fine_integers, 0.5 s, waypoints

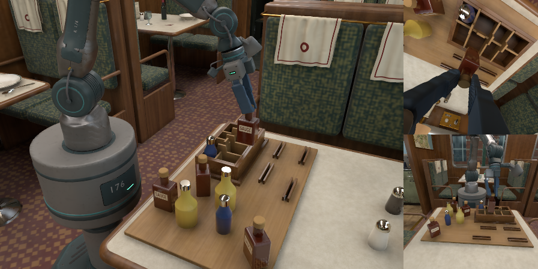R 493 252 214, 33 11 -94, -33 94 -1, 24. Base. Camera 901 -526 619, -52 69 -50, 80 60 -1
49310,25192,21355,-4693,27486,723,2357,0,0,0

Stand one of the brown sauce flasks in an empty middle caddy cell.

44842,30407,21022,-4802,27510,829,1618,-4,27,1
